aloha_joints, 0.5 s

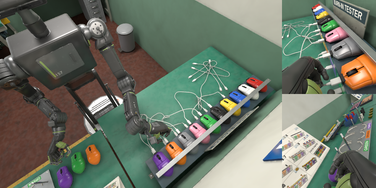R joints -25 12 -14 128 -55 -55 140, 408 -260 105, 92 16 -35, 17 -99 -1, 10, tips 17 29 107, 18 65 108, 6 43 74, -10 40 66, -22 39 59. L joints 40 1 -23 74 -26 -99 114, 621 208 96, 47 -4 -88, 2 -100 6, 10, tips 18 -29 108, 17 -65 107, 6 -42 73, -10 -40 65, -22 -39 56. Torso joints 456. Base. Camera 689 60 855, -42 24 -87, 58 81 -5
[0.694, 0.020, -0.402, 1.295, -0.456, -1.728, 1.983, 0.11, 0.018, -0.029, 0.108, 0.017, -0.065, 0.107, 0.006, -0.042, 0.073, -0.010, -0.040, 0.065, -0.022, -0.039, 0.056, -0.428, 0.214, -0.243, 2.237, -0.961, -0.955, 2.449, 0.10, 0.017, 0.029, 0.107, 0.018, 0.065, 0.108, 0.006, 0.043, 0.074, -0.010, 0.040, 0.066, -0.022, 0.039, 0.059, 0.456, 0.000, 0.000, 0.000]

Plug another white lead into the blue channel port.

[0.684, 0.026, -0.426, 1.360, -0.490, -1.787, 1.957, 0.10, 0.018, -0.029, 0.107, 0.017, -0.064, 0.108, 0.006, -0.044, 0.077, -0.010, -0.040, 0.066, -0.022, -0.039, 0.060, -0.429, 0.214, -0.243, 2.237, -0.962, -0.955, 2.450, 0.11, 0.017, 0.029, 0.106, 0.018, 0.064, 0.108, 0.006, 0.043, 0.074, -0.010, 0.040, 0.066, -0.021, 0.039, 0.059, 0.456, 0.000, 0.000, 0.000]
